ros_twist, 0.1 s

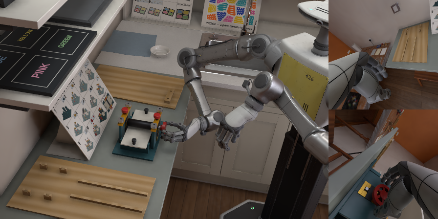R 504 -330 75, 70 -71 -1, 71 70 -1, 66, tips 12 10 134, 25 91 135, 7 93 135, -12 92 131. L 527 57 317, 0 -1 -100, -100 2 0, 30, tips 15 -28 134, 25 -74 135, 7 -73 135, -11 -74 131. Base. Camera 1345 787 1235, -48 -64 -60, -83 56 6

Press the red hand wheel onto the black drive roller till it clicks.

right_twist: {linear: {x: -0.089, y: 0.092, z: 0.005}, angular: {x: 0.00, y: 0.00, z: 0.00}}
right_gripper: {position: 0.078}
right_thumb: {thumb_x: -0.005, thumb_y: -0.033, thumb_z: 0.000}
right_index: {index_x: 0.000, index_y: 0.034, index_z: 0.000}
right_middle: {middle_x: 0.000, middle_y: 0.031, middle_z: 0.000}
right_ring: {ring_x: 0.005, ring_y: 0.038, ring_z: 0.000}
left_twist: {linear: {x: 0.000, y: 0.000, z: 0.000}, angular: {x: 0.00, y: 0.00, z: 0.00}}
left_gripper: {position: 0.029}
left_thumb: {thumb_x: 0.000, thumb_y: 0.000, thumb_z: 0.000}
left_index: {index_x: 0.000, index_y: 0.000, index_z: 0.000}
left_middle: {middle_x: 0.000, middle_y: 0.000, middle_z: 0.000}
left_ring: {ring_x: 0.000, ring_y: 0.000, ring_z: 0.000}
cmd_vel: {linear: {x: 0.000, y: 0.000}, angular: {z: 0.00}}
